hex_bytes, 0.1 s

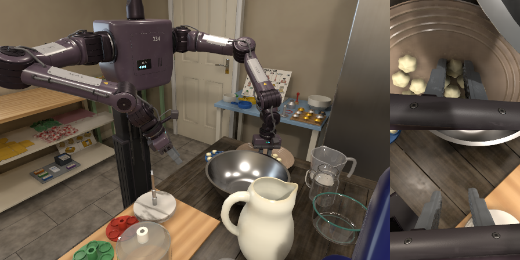R -63 464 755, 51 85 13, 25 0 -97, 35. L 302 592 936, 0 100 0, -100 0 1, 22. Base. Camera 618, 0 43 90, 100 0 0

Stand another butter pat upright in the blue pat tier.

800800800800800800ADE7D08547868007FF7BAD04800800800
